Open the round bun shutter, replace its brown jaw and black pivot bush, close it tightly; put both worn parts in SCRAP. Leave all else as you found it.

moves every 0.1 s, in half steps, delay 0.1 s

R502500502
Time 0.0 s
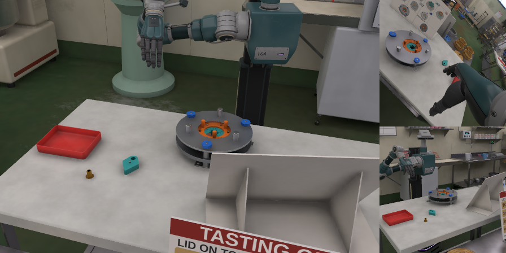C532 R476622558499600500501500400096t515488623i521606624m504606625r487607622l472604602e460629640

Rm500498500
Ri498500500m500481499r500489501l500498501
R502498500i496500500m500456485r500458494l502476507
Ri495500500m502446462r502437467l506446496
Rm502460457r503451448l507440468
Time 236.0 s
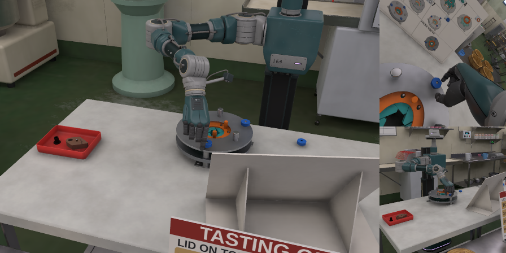C532 R512658480501600500508500400020t515523624i515572625m506543574r490541566l479539559e476608579

R553496526t505506500
R507498554t508512500i500501500
R452500551t502505500
R429500522t500501500
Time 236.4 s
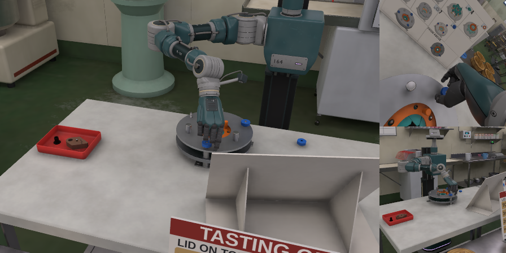C532 R521657481500600500508500400021t514521624i515571625m506543574r490541566l479539559e477609578

R452502478e503496493
R498502450i500488499
R552498451t500499500i500496500
R576498479i500499500
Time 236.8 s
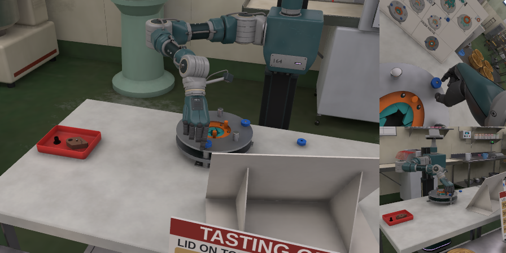C532 R512658480501600500508500400020t515523624i515572625m506543574r490541566l479539559e476608579

R555496525t506506500
R509498555t509513500
R452500551t502505500
R429500522t500501500
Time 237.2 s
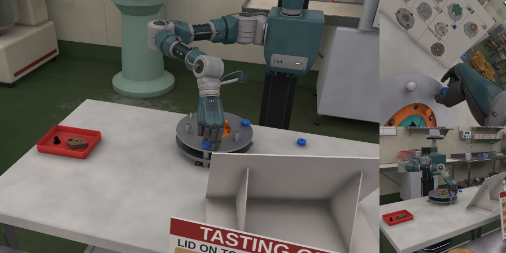C532 R521657481500600500508500400022t515520625i515571625m506543574r490541566l479539559e477609578

R451502476t499499500e502494498
R496502450i499489499
R551496453
R577498475i500499500
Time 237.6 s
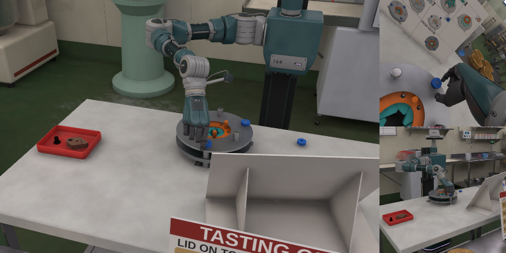C532 R512658480501600500508500400020t516523625i515572626m506543574r490541566l479539559e476608579

R564498493
R534498496t508513499i500501500
Rt503507499
Rt500501500
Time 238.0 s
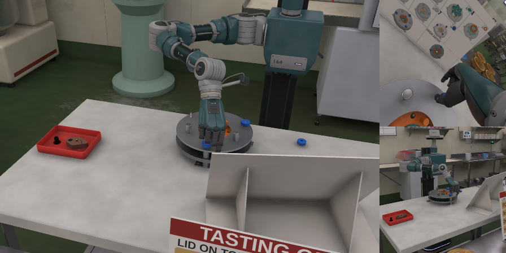C532 R523658477500600500508500400021t515521625i515571625m506543574r490541566l479539559e479608572

hold
hold
R494500534
R478500561
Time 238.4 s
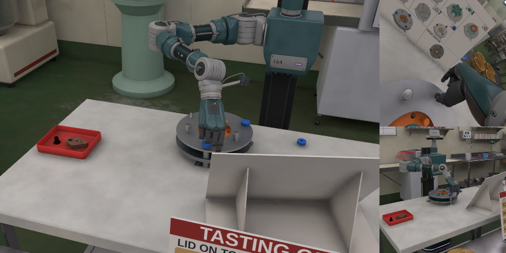C532 R522658477500600500508500400020t515522625i515571625m506543574r490541566l479539559e479608573

R446498554
R432498520
R451502474502502502500i499494499
R497502448i500488499e518494450
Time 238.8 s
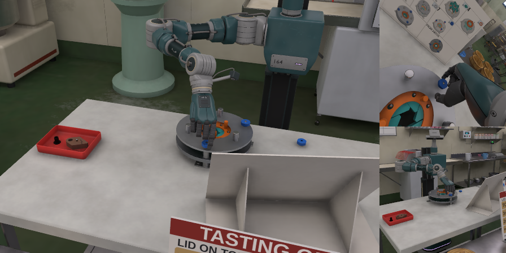C532 R516657485500600499508499400025t515522625i516581626m506544574r490541566l479539559e475609583

R553498453e524488437
R578496481i500499500
R553496526
R507496552t508512499i500501500
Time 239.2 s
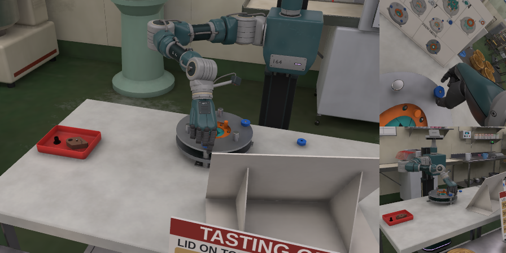C532 R518658478500600501507501400029t509513625i515570625m506543574r490541566l479539559e478607575

R452500551t502505499
R429500524t500501500
R452502478t499499500
R497502448i499488499
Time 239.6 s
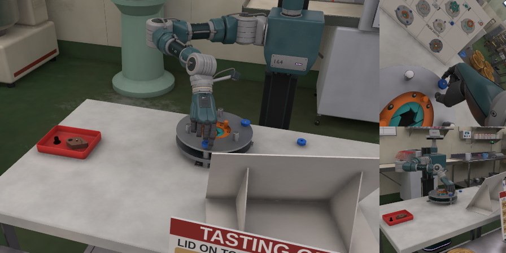C532 R514657485500600500508500400024t516524624i516581626m506544574r490541566l479539559e475608583

R554498450e522494439
R576498479i500499500e519494454
R553498526i500501500e499494504
R509498553t508512500
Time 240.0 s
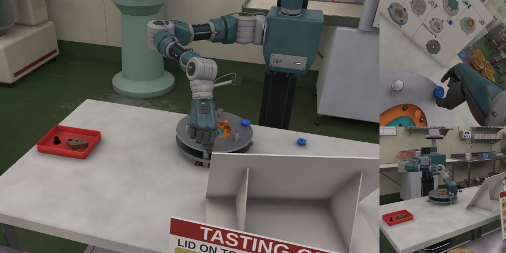C532 R518658478500600501507501400030t508512624i515570625m506543574r490541566l479539559e478608575

R452498551
R429498522t501501500
R452502478t499499500
R498502450i499488499
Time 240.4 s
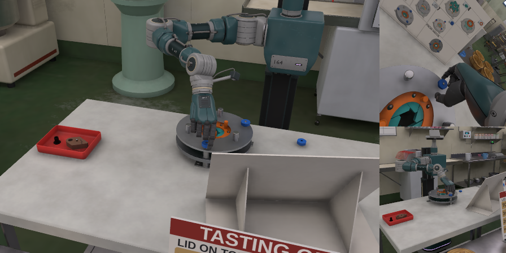C532 R514658485500600500508500400024t516523624i515581626m506544574r490541566l479539559e475608583

R553498453i500496500
R576500481i500499500
R553498526t505506500e500494500
R507498554t508512500
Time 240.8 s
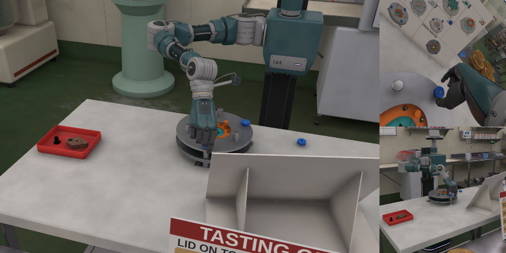C532 R518658478500600501507501400030t509512624i515571625m506543574r490541566l479539559e478608575

R452500551t503505500
R429502524t500501500
R449502476t499499500
R495502448i499488499
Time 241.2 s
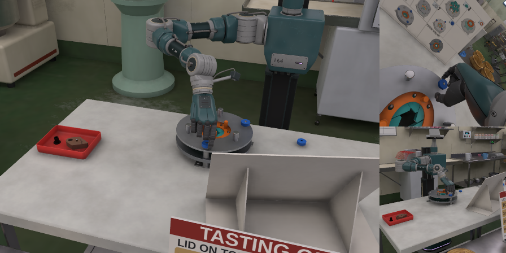C532 R514658485500600500508500400024t516523624i515581626m506543574r490541566l479539559e475608583

R552498451i500496500
R578498481i500499500e517492459
R555498527i500501500
R509496553t508512500
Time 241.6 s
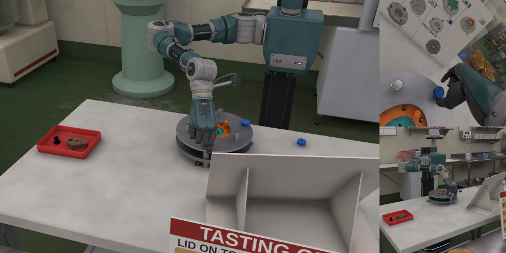C532 R518658478500600501507501400030t508512625i515571626m506543574r490541566l479539559e478608575

R451496549
R429498522t500501500
R452502478
R498502450i500489499
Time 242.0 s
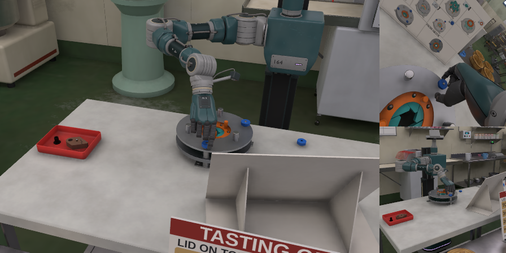C532 R514658485500600500508500400024t516523625i515581626m506543574r490541566l479539559e475608583

R553500453e524492437
R576500481i500499500
R553498526t506506500
R507498554t509512499
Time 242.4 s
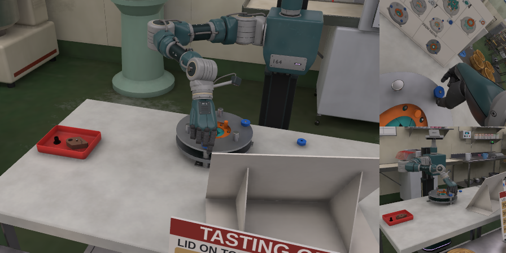C532 R516658478500600501507501400028t508513625i515571625m506543574r490541566l479539559e478607575

R452498551t503505499
R429498522t500501500
R451502476t499499500
R498502450i500488499e515494457
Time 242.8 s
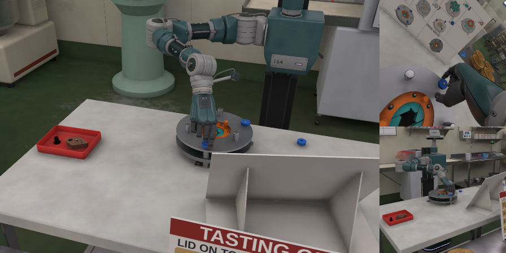C532 R514658485500600500508500400023t516524624i516581626m506543574r490541566l479539559e475608583

R553500453t499499500i500496499
R577498475i500499500
R564498493t505506500i500501500
Rt509513500
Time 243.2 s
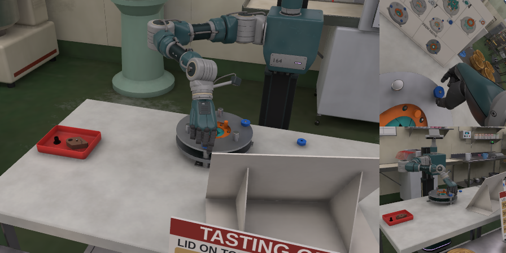C532 R518658478500600501507501400030t508511624i515570625m506543574r490541566l479539559e478607574

R506500499t504508500
Rt500502500
Rt499499500
hold
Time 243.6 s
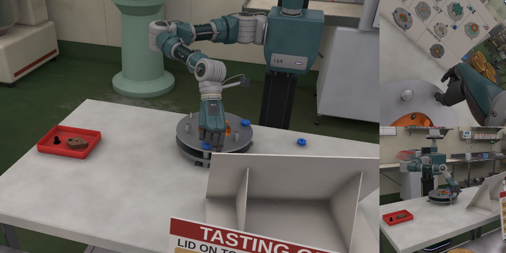C532 R522658476500600500507500400018t516524624i515571625m506544574r490541566l479539559e479608572

R497498519
R488498549
R463498559
R436500539
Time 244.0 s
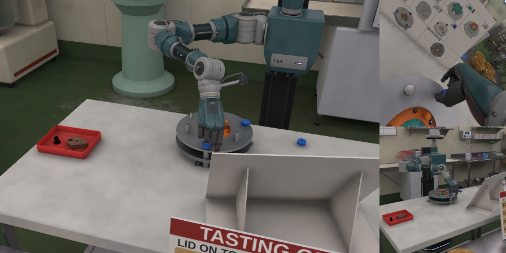C532 R522658479500600500507500400019t516523624i515571625m506544574r490541566l479539559e478608576

R441500498
R466502457i498491499e511496470
R522502448i498489499e521490444
R571498462i499497500
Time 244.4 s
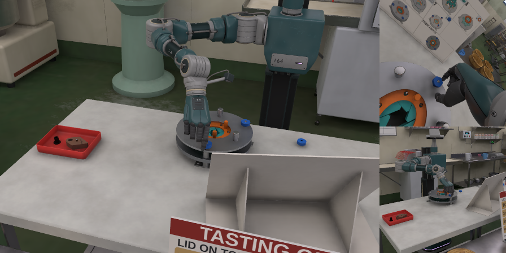C532 R511658482500600500507500400020t515523624i516573625m506544574r490541566l479539559e476608581

R569496502i499500500
R536496545t508509500i500501500
R481498554t507511499
R434500540t501503500
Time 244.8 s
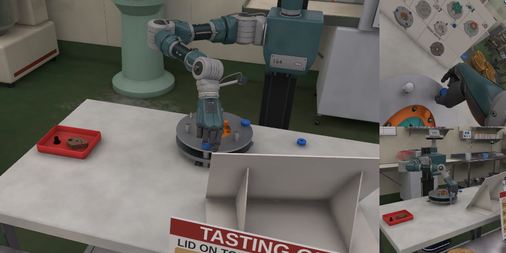C532 R521658479500600501507501400024t513518625i515571625m506543574r490541566l479539559e478607576

R439500498t500499500
R469502459i499491499
R513500457i500491499
R537498490i500498500e508490478
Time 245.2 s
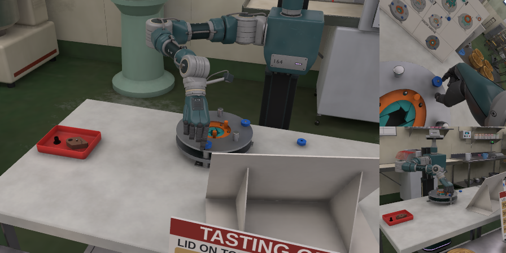C532 R511658482500600500507500400020t516523624i515572625m506543574r490541566l479539559e476608581

R531498517e499490504
R519498517t502503500i500501500e496498511
Rt501502500
Rt500501500
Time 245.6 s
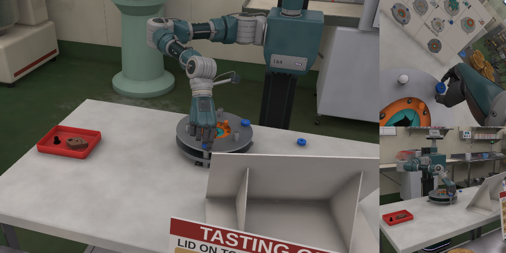C532 R516658481500600500507500400021t515521624i515571625m506543574r490541566l479539559e477607579

hold
hold
R500498502500474500500t500498500i500502500
R498498502500452500500
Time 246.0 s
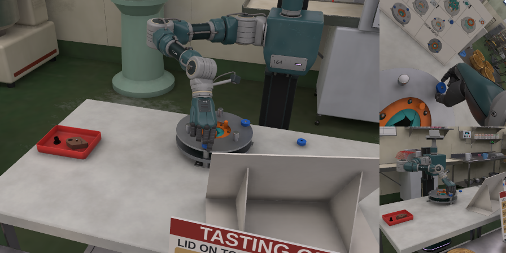C532 R516659481500600500507500400019t515523624i515571625m506543574r490541566l479539559e477607579

R498498500498462500500
hold
hold
hold
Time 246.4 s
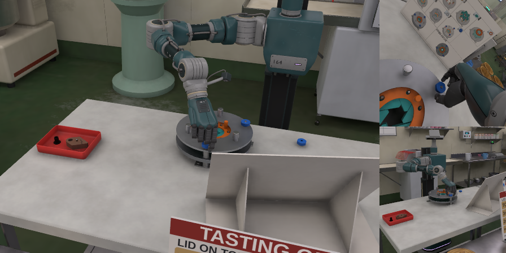C532 R516658481500600500530500405022t515521624i515573625m506544574r490541566l479539559e476608579

Rt500505500i500495500
hold
Rt500505500i500495500
Rt500499500i500495500
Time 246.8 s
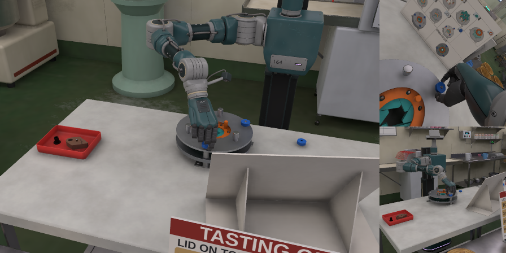C532 R516658481500600500530500405017t515524625i515569625m506543574r490541566l479539559e476608580

R502498502t500506499i500494499
Rt502520495i503482495m500500497r500500498l500500498
Rt503532488i505471488r500500497
Rt503535486i505468486m500500497l500500497
R502498502500516500500t503532488i503470487m500500497r500500497
R504498501500546500500t503532487i502468486m500500497l501500498
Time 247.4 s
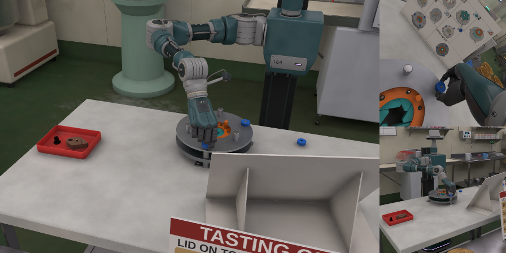C532 R515658481500600500530500405013t516527624i518567625m507544571r491541563l479540557e476608580

R504498501500568500500t504534486i502467485m500500497r499500497l501501498
R504498499500576502500m500500497r499500497l500501498
R500498500500562502500t509526491i500473489m500500497l500500498
R500498500500532500500t512527490m500500497r500501497l500500498
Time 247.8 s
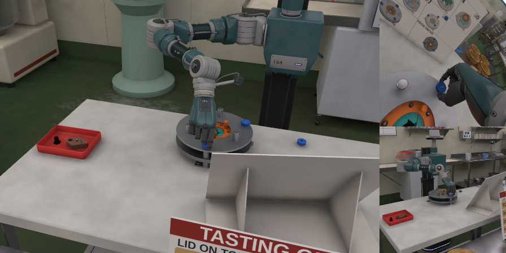C532 R516658481500600500489500401012t509528624i519566625m507544567r490540560l479540554e477607577

R500498502500510500500t515531488i503471488m500500497l500501498
Rt515535486i506469487m500501498r500501498l500501498
Rr500501498
Rt507519495i502484495r500501500
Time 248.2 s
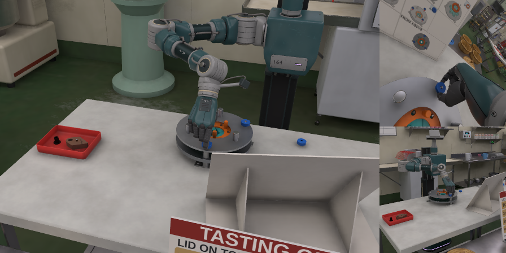C532 R516658481500600500475500403013t510527624i516566625m507544564r490541557l478541552e478607576

R504496501t499500500i499500500m500499501r500500501l500500501
Rt499499500i499501500
R502496502t500498500i499501500
R502492502t501498500i500501500e502490498
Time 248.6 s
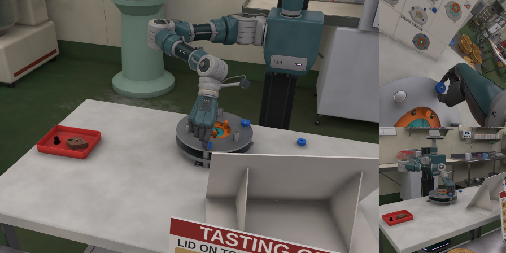C532 R516658481500600500475500403016t508525624i515568625m507544564r490542558l478541552e478607575

R502482502t501498500i500502500
R504470501t503492500i501508500m500500504r500499502l501498502
R505462503500498500500t504493500i500509500m500500506r500497503l501499504
R515454506500496500500t504495500i500505500m500500506r500499506l500500503
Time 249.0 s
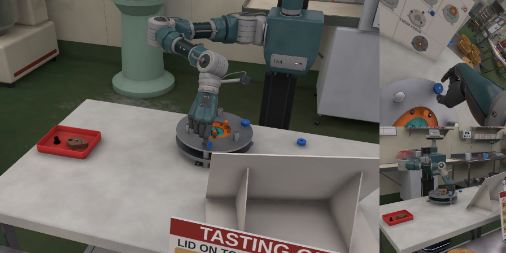C532 R516654481500600500475500403024t511520624i515574625m507543567r490541559l478540554e478605576

R533450513500494500500t503499500m500500505l500500503
R561454522500492500500m500500504
R585470532502490500500r500500502l500500502
R597488536502490500500r500500502l500500502e514482475
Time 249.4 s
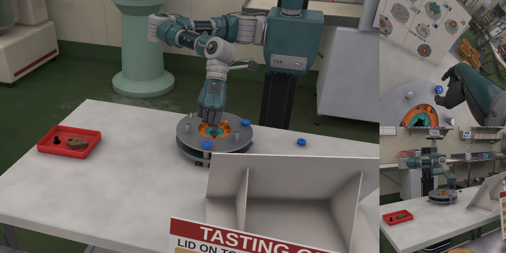C532 R524645484500600500480500402028t514517624i515577625m507543573r490540564l478540557e479602575

R602502538500490500500
R602512540500490500500t501500500
R600520540500490500500l501499501
R600526538500490500500
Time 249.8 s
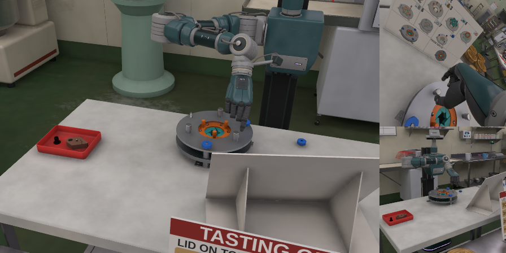C532 R545646492500600500487500401028t515517624i515577625m507543574r490540566l478540559e482599569

R600530538502488500500
R600532538502488500500e537502445
R598532538500490500500
R598536538500490500500
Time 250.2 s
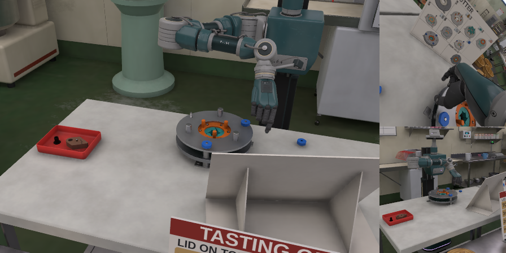C532 R562651498500600500494500400028t515517624i515577625m507543574r490540566l479539560e489600558

R596538539500490500500
R593538535500490500500
R589540534500490500500e560516445
R578538531500490500500
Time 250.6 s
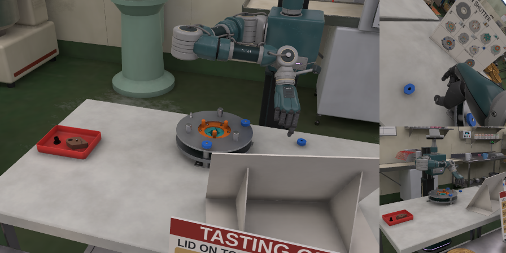C532 R584660506499600500502500400028t515517624i515577625m507543574r490540566l479539560e501603545

R564532528500492500500
R550528522500494500500
R541528517
R530520511500498498500
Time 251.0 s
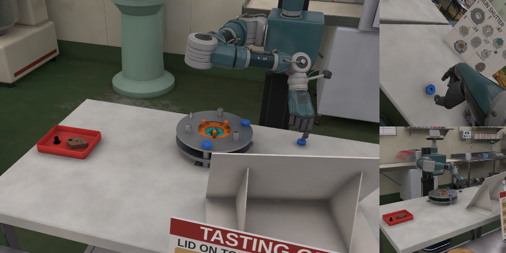C532 R596667511499600500507500400028t515517624i515577625m507543574r490540566l479539560e512607536

hold
R504502501
hold
R502500502
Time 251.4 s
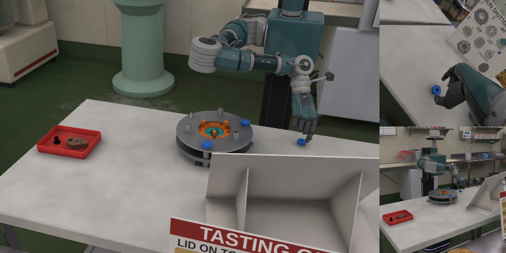C532 R599669512500600500507500400028t515517624i515577625m507543574r490540566l479539560e515609534

R500504502500498502500
R499514504500494502500
R499524506500494500500
R499528504
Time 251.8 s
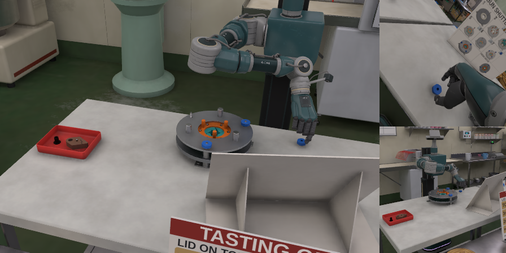C532 R599670512500600500509500400028t515517624i515577625m507543574r490540566l479539560e515610534

R500524502
R502520502
R504512501
hold
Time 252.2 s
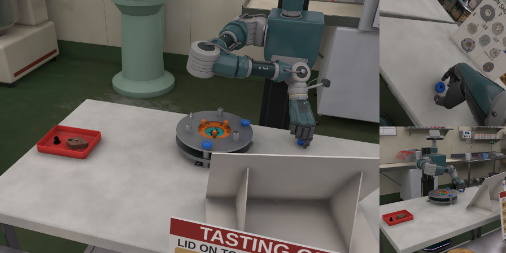C532 R598675512500600500510500401028t515517624i515577625m507543574r490540566l479539560e514614535

R502500500
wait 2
R502500502
Rt500502500i500497500
Rt500504500i500495500
Rt500504500i500495500
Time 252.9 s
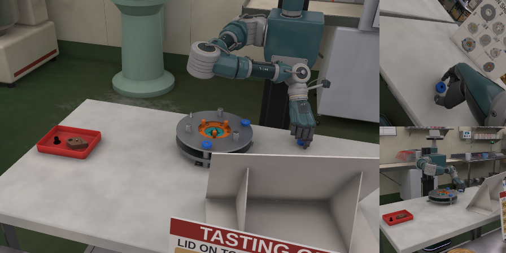C532 R598676512500600500510500401027t515517624i515576625m507543574r490540566l479539560e514614534

Rt500504500i500495500
Rt500503500i500495500
Rt500503500i500495500
Rt500503500i500495500
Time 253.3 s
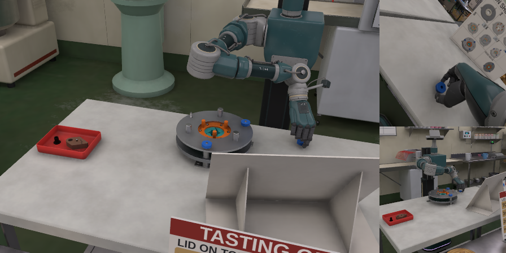C532 R598676512500600500510500401018t515522624i515569626m507543574r490540566l479539560e514614534

Rt500504500i500497500
Rt500505499i501493498l500500499
Rt501512497i502487496m500500497r500500497l500500498
Rt501518495i503481494l501500497
R502492502i502483495m500500497r500500497
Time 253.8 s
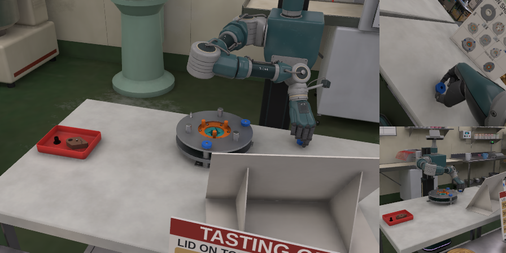C532 R598676512500600500510500401016t515523624i515566625m507543574r490540566l479539559e514614534

R502484502t501518496i502482495m500500497r500500497l501500497
R500474500500498500500t501512498i501488497m500500497r500500497
R494466501500494500500t501507499i501492498m500500497r500500497l500500498
R478454500500488500500m500500497r500500497l500500498e464460524
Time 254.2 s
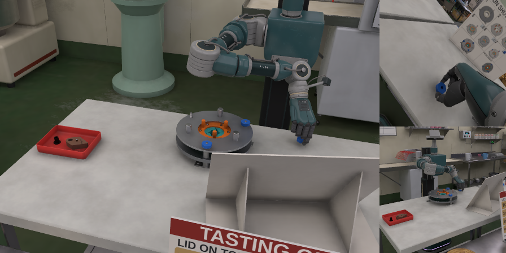C532 R598673512500600500511500401015t515524624i515565625m507543569r490540561l479539555e514612535

R459444499500484500500t501508498m500500497l500500498
R437440499500480500500t500510498m500500497r500501498l500501498
R421442499500478500500t500509498m500501498
R408446497500476500500i501492498m500501498l500501499
